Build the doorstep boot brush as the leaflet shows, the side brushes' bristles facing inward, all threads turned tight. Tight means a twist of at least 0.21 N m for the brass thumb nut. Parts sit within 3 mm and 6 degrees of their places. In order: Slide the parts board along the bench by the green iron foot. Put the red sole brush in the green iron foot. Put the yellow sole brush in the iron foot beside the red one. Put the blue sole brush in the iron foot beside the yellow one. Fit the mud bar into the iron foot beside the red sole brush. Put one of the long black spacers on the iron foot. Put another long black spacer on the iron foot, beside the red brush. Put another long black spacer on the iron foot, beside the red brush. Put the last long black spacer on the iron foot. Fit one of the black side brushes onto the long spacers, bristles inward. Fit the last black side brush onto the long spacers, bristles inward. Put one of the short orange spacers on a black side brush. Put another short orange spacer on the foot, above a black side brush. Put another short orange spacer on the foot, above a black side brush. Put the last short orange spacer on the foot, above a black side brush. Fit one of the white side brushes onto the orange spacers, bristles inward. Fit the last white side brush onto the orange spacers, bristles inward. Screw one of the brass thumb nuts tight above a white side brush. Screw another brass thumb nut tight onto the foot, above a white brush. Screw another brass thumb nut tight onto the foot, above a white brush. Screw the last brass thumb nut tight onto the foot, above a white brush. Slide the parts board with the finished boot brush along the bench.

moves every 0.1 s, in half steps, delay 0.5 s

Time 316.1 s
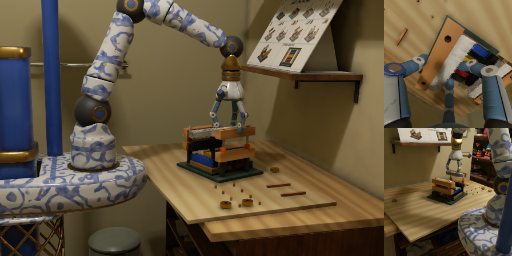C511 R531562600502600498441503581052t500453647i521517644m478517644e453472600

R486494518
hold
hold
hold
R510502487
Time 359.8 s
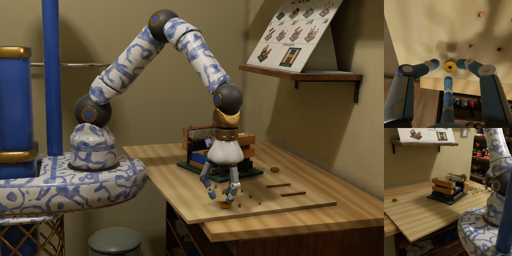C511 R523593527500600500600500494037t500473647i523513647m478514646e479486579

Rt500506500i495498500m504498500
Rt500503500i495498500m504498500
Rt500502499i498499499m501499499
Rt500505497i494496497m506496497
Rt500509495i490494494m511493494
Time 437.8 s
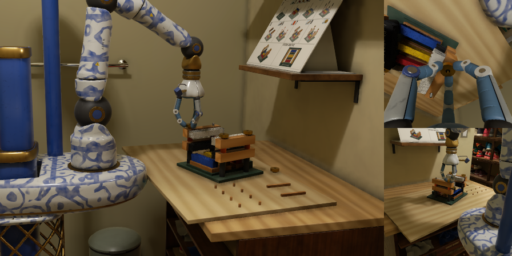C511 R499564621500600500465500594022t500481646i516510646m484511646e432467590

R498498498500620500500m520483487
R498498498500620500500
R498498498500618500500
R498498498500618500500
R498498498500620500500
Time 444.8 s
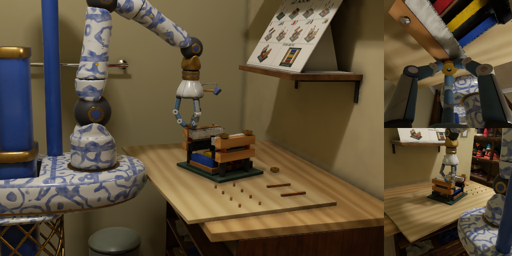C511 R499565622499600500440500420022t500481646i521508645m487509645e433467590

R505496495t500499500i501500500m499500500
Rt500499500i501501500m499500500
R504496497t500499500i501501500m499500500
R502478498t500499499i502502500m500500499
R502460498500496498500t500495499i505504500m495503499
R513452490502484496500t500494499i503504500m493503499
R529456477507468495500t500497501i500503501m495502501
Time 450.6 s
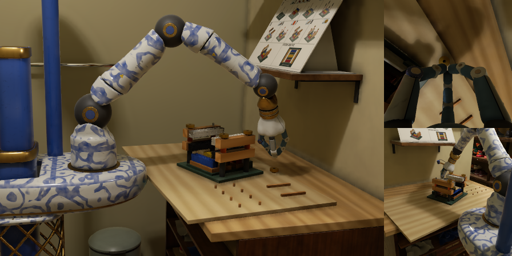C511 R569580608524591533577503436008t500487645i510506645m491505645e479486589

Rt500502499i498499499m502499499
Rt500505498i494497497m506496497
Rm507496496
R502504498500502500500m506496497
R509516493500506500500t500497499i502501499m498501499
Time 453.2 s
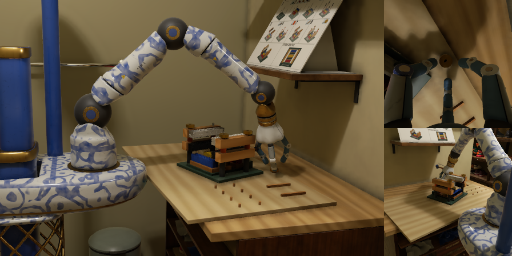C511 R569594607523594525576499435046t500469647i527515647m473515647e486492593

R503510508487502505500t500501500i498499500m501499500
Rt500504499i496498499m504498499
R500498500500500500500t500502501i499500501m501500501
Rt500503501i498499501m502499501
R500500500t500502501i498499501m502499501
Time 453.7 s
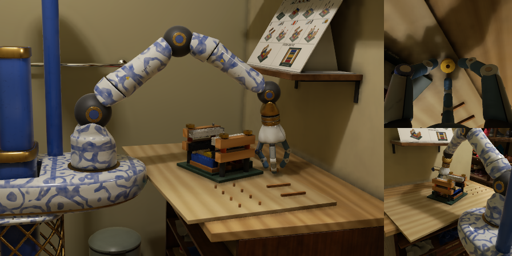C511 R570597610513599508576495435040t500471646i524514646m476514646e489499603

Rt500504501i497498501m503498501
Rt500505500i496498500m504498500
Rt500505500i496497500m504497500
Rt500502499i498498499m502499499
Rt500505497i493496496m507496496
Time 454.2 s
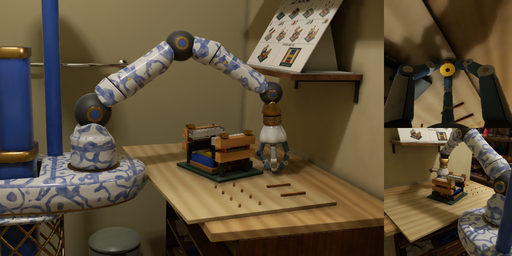C511 R570598610511599504576494435031t500476646i520512646m480512646e490500605

Rt500509496i488493494m511493494
R500498498502500498500t500511495i487493493m512493493
R495492491513500493500i488493494m512493494
R492484485524498489500t500510496
R492476481530498481500
R496470483531498479500
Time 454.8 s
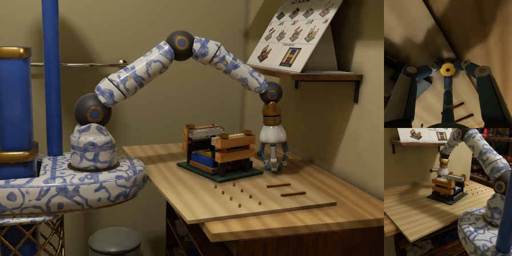C511 R570598610511599504576494435024t500479647i517510646m483510646e490500605

R499448490522500486500
R497426496509498495500
R480410512498486498500
R459410525490474499500
R431424542482454498500
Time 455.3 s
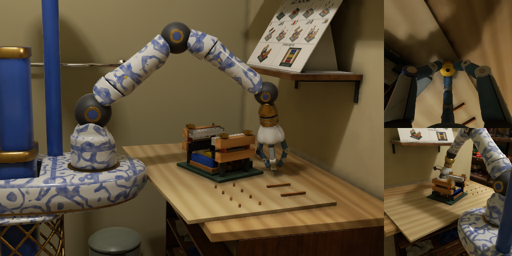C511 R569594608523595523576498435024t500480646i517510646m483510646e485492593

R407442555478438499500
R394450564478430501500
R391452566478428501500
R394454564480426502500
R394456564481426504500
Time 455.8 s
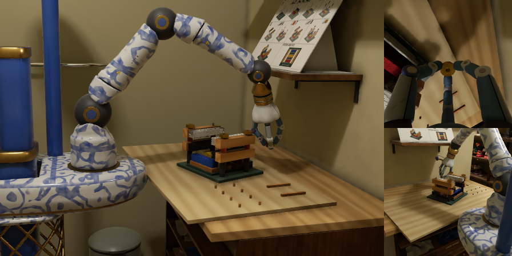C511 R561573612522594525586493450024t500480646i517510646m483510646e473481592

R400458559485432506500
R413464552487440507500
R441484535491458505500
R467502520496476503500
R487508509500490504500
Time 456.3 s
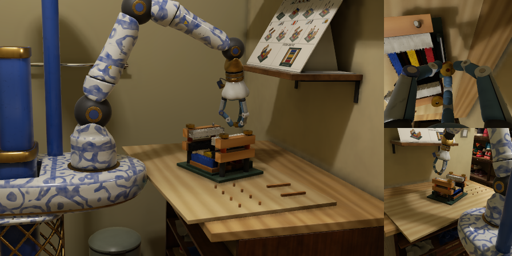C511 R534561628509598517599489513024t500480646i517510646m483510646e454472595

R496504503i489492494m511494495
hold
hold
R500512500497500506500
R500524502495500507500
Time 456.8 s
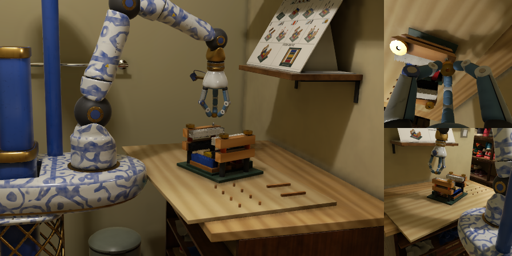C511 R520557636501599512590494544024t500480646i517510646m483510646e448470595

R502528502497500506500
R500522502
R498512500
hold
hold
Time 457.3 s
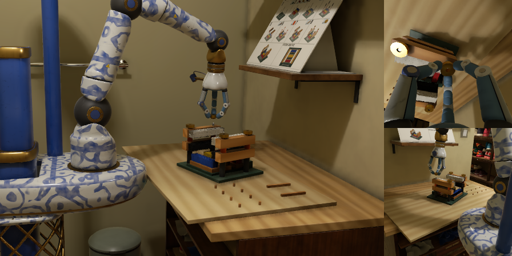C511 R519560636498599511590498544024t500480646i517510646m483510646e451471597

hold
Rt500505498i494496497m506497498
Rt500499500i500499500m501500500
Ri501500500m499500500
Rt500498500i501500500m499500500
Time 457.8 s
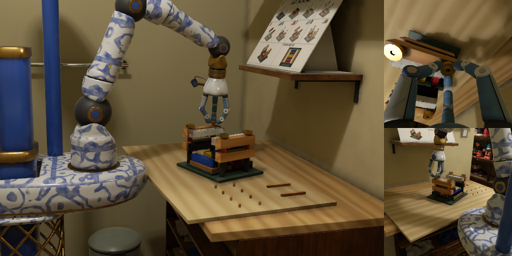C511 R520563636497599511590498544024t500480646i517510646m483510646e452471597

Rt500498500i502501500m499501500
Rt500497500i502501500m499501499
Rm499501499
Rm499500499
R500502500494500499500
R500504500482500496500i501500500
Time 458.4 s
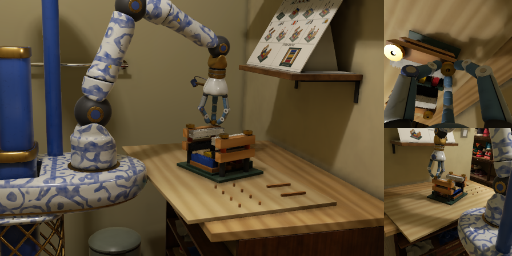C511 R519563636497599511590498544029t500478647i519511647m480512647e452471597

R502504502481500494500t500505500i496497500m503498501
R502502502489500495500
Rt500505500i495497500
Rt500500499i499500500m504497500
Rt500502499i497499499m502499499
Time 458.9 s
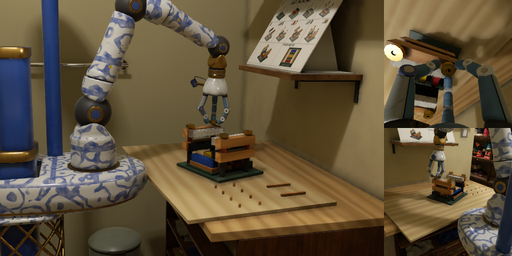C511 R519563636498600505590500544032t500475647i520512647m479512646e452472598

Rt500507497i492495496m507496496
Rt500511496i487493493m511494494
Ri488493494
R500500500500522500500
R500500500500564500500t500509497
R500500500500596500500
R500500500500608500500t500509496i488493494m510493495
R500500500500610500500t500511495i486492493m512492494
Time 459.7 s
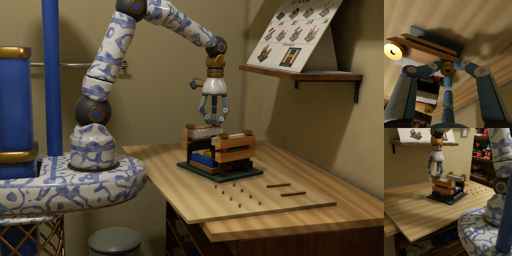C511 R520564636500600500590500544024t500480646i517510647m483510646e452472599

R500500500500610500500t500512495i484491492m513491493
R500500500500608500500m514491493
R500500500500608500500
R500500500500610500500
R502500500500610500500
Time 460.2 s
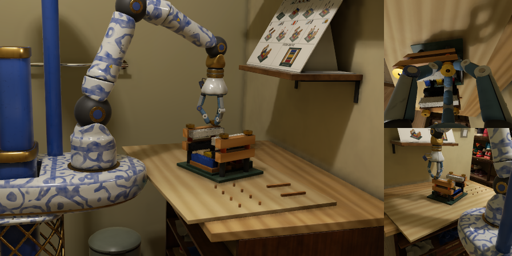C511 R520564636500600500597500477024t500480647i517509647m483510646e452472601

R502500500498608500500
R502500500498608500500
R500500500500610500500
R500500498500610500500
R502500498500596500500
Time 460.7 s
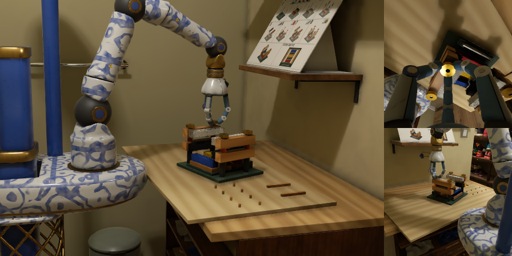C511 R519564636500600500535500406023t500480647i517510646m483510646e451472603

R502500500498574500500
R502500498498556500500
R502500498500550500500
R500500498500544500500t500511495i487491493m514493493e489502525
R500500498500526500500t500512494i486489492m516492492
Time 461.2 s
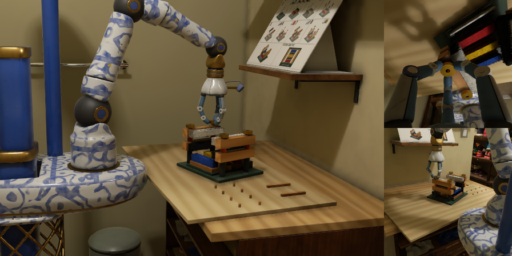C511 R519564636500600500443500418023t500480647i516510646m483510646e450472605

hold
R502500498500502500500t500510496i488491494m513493494
Rt500509496i489492494m511494494
Rt500510496i488491494m513493494
R502500498500498500500t500508497i490493495m510494495
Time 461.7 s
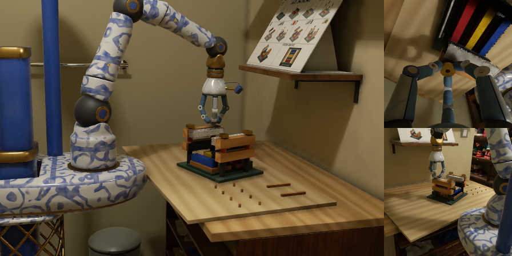C511 R519564636500600500411500454023t500480647i516510646m483510646e448472609

R500500498500492500500t500502499i497498499m503498499
R500500498500476500500t500499500i501500500m499500500
R502500498500436500500t500499500i501501500m499501500
R502500498500398500500t500498500i502501500m499502500
R500500500500380500500t500498500i503501500m499502500
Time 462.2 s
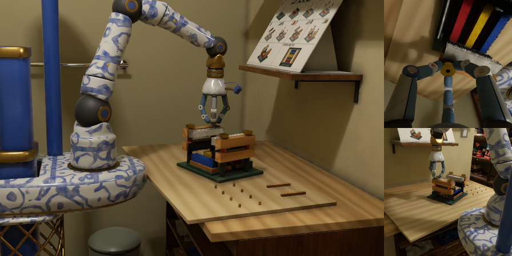C511 R519564636500600500410500455024t500480646i517510647m483511646e448473609

R498498500500378498500t500496500i503501500m498502500
R500498500502378500500
R500498500502378500500t500499500i502501500
R500500500500378500500m499500500
R500500500500378500500
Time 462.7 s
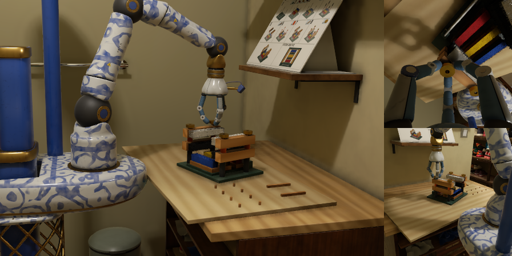C511 R520564636500600500455499411030t500477647i519511647m480512647e449472607

R500500500500378500500
R500500500500378500500
R500498500500378500500
R500500500500378502500
R500500500500380502500
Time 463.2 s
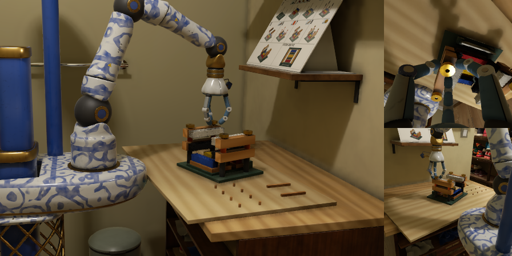C511 R520564636500600500559500419034t500475647i522513647m478513647e450472604

R500500500500380500500
R500498500502378500500
R500500500500378500500
R500500500500378500500
R498500500500378500500
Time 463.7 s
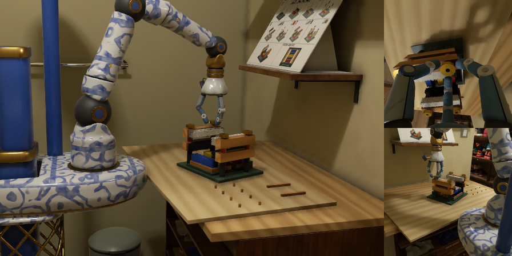C511 R520564636500600500600500505035t500475647i522513647m478513647e451472602

R500500500500378502500
R500500500500378502500
R500500500500378500500
R500498500500378500500
R500498500500378500500
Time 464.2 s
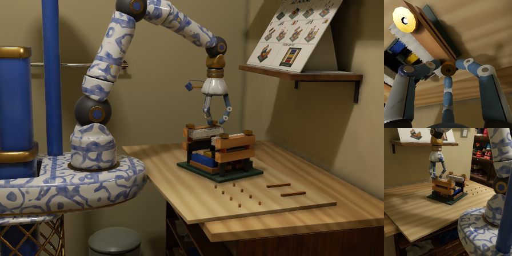C511 R520564636500600500531500595035t500475647i522513647m478513647e452472599

R500500500500380500500
R500500500500378500500
R500500500500378500500t500501499i498499499m502499499
R500500500502378500500t500501500i499499500m501499500
R500500500500390500500t500501500m501499500
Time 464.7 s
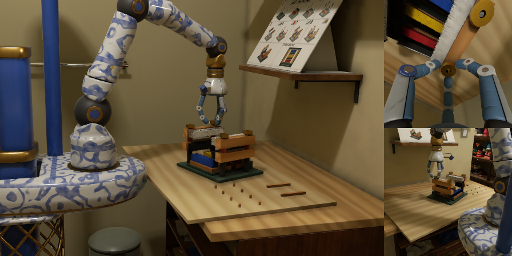C511 R520564636500600500429500571035t500475647i522513647m478513647e454472597

R500498500500432500500
R500498500500474500500
hold
hold
R500500500500508500500t500503500i496498500m503498500
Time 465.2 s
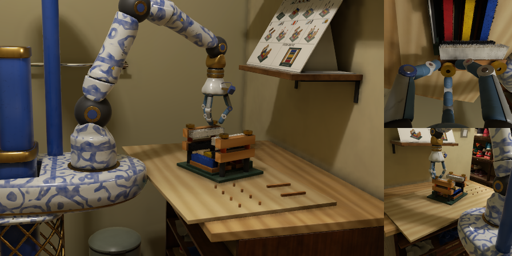C511 R520564636500600500404500472032t500476646i521512647m479512647e455472594

R500500500500520500500t500505500i495497500m505497500
R500500500500556500500i495497500
R500500500500596500500t500499500i495497499m500500499
R500500500500616500500t500503498i494498497m505497497
R500500500500620500500t500508497i489495495m511493495
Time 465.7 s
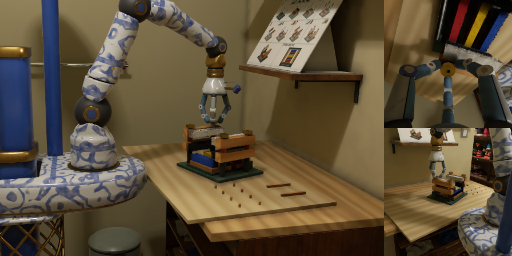C511 R520564636500600500407500463031t500477646i520511647m480512647e455472594

R500500502500620500500t500512495i484493491m516490492
R500500500500622500500i483493491m516490492
R500500500500622500500m514490492
R500500500500622500500i482495492m514489492
R500500500500620500500e492500515
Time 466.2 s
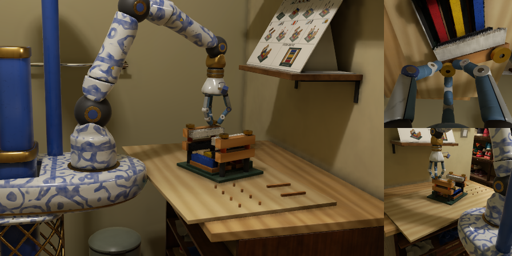C511 R520564636500600500409500541024t500481646i518507647m482512647e454472596

R502500500498620500500
R502500500498622500500
R502500500500622500500
R502500500500620500500i483496492
R502500498500620500500
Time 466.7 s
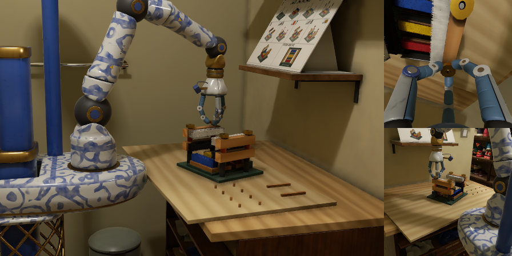C511 R519564636500600500494500600023t500481646i518506646m483512646e453472599

R500500498500622500500
R500500498500622500500
R500500498500622500500
R500500498500620500500i482496492
R500500496498620500500
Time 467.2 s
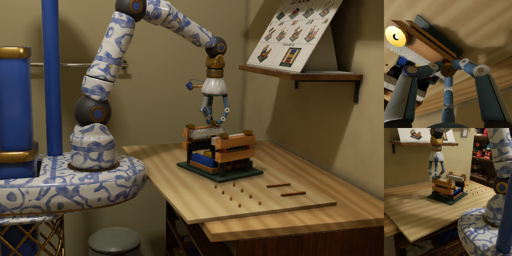C511 R519564636500600500586500552023t500481646i518506646m483511646e452472601

R500500496498620500500
R498500498500622500500
R498500498500622500500
R498500498500622500500
R496500498500620500500
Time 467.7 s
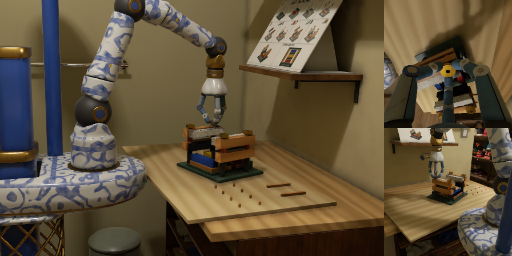C511 R519564637500600500586500448023t500481646i517507646m483511646e450472603

R496500498500620502500i482497492
R496500498500620502500
R496500500498620502500
R496500500498614500500
R496500500498574500500
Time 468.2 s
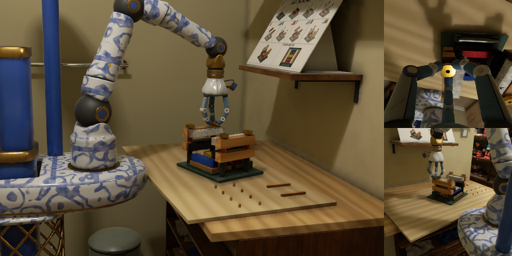C511 R520564636500600500505500400023t500481646i517507646m483511646e450472605

R496500500500528500500
hold
hold
R496500502500492502500t500505498i491499497m508495497
R496500502500478502500t500501500i499500500m501500500
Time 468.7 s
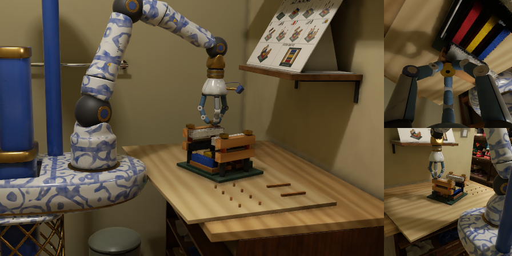C511 R520564636500600500415500448023t500481646i517507646m483511646e448472608

R496500502500440500500t500499500i501500500m499501500
R498500500500402500500t500499500i501501500m499501500
R498500500500382500500t500498499i501501499m498501499
R498500500500378500500t500498499i502501499m498502499
R498498500500378500500i503501500m497502500
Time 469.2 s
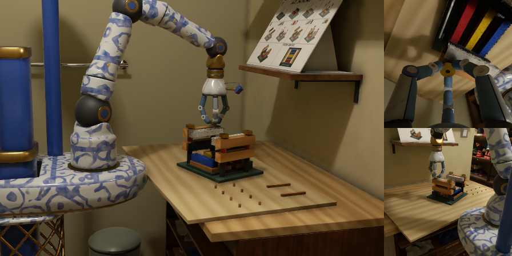C511 R520564636500600500417500444024t500480646i518507647m482511647e448472608

R500498500500378500500m498501500
R502500500502378500500
R500500500500380500500i501502500
R500500500500380500500t500499501i501503500
R500500500500380502500i500503500
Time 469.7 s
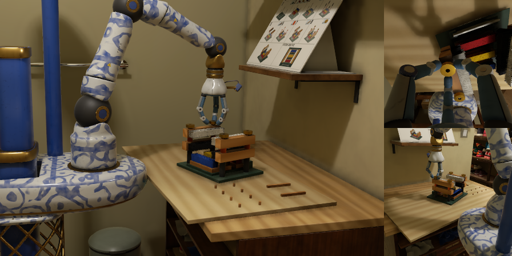C511 R519564636500600500489500401030t500477646i521509647m480512646e449472606

R502500498500380502500
R502500498500380500500t500499500
R500500500500380500500
R500500500500380500500
R500500500500378500500
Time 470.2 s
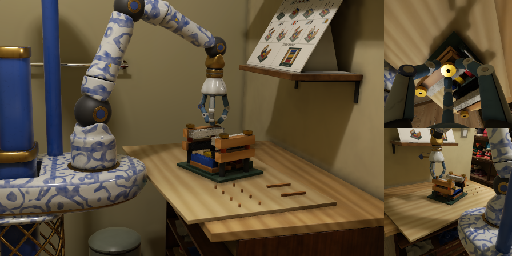C511 R519564636500600500589500454034t500475646i522512647m478513646e451472603

R500498500500378500500
R500498498500380502500
R500500498500380502500
R502500500500380500500
R500500500500380500500
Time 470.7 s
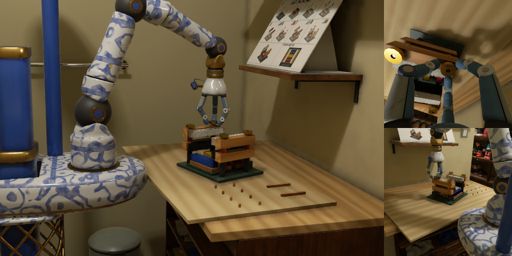C511 R520564636500600500582500557035t500474646i522512647m478513646e452472601

R500500500500380500500
R500500500500380500500
R500500500500380500500
R500500498500380500500
R500500498500380500500e502502496
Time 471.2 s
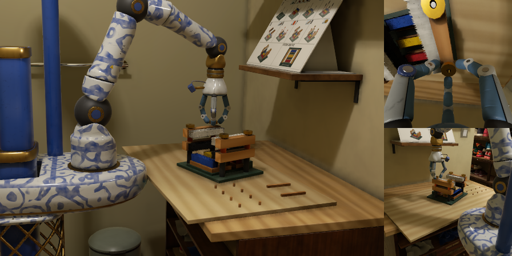C511 R520564636500600500488500599035t500474646i522512647m478513646e453472598

R500498500500380502500t500502500i499499500m501499501
R500498502500380500500t500503499i495498498m503498499
R502500500500388500500t500502500i499499500m501499500
R500500498500428500500t500503499i495497498m504497498
R500498500500472500500t500500501i501501501m500500501
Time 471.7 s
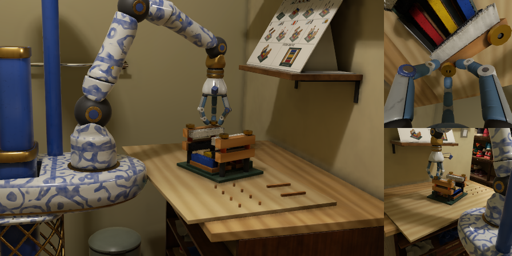C511 R520564636500600500407500536035t500474646i522512647m478513646e454472596

R500498500m500501501
hold
Rt500503500i498499500m503499500
R500500500500506500500t500506500i496497500m505497500
R500500500500518500500i496497500m501500500
